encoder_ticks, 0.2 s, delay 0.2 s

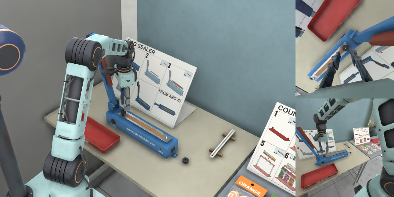R joints -18 27 1 95 0 59 52, 510 162 132, 0 0 -100, 54 84 0, 37. Torso joints 284. Base. Camera -425 -657 1143, 63 47 -62, 61 -80 1
1841,2350,2055,3127,2044,2718,2639,37,284,0,0,2048

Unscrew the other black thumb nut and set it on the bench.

1830,2369,2057,3141,2043,2685,2651,37,284,0,0,2048
